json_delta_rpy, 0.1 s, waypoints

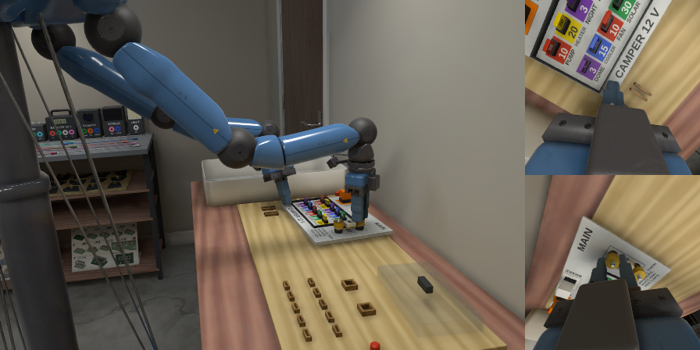R 574 -478 68, 0 0 -100, -96 -26 0, 26. L 564 -205 44, -3 -37 -93, -99 10 -1, 0. Base. Camera -293 -1116 497, 62 74 -28, 76 -65 -4

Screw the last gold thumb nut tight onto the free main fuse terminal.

{"right": {"position": {"x": 1.4, "y": -0.6, "z": -1.4}, "rotation": {"roll": 0.0, "pitch": 0.1, "yaw": 0.2}, "grip": 0.38}, "left": {"position": {"x": -1.5, "y": 0.2, "z": -10.3}, "rotation": {"roll": 0.2, "pitch": 0.4, "yaw": 0.5}}, "base": {"forward": 0.4, "left": 0.0, "turn_left": 0.0}}
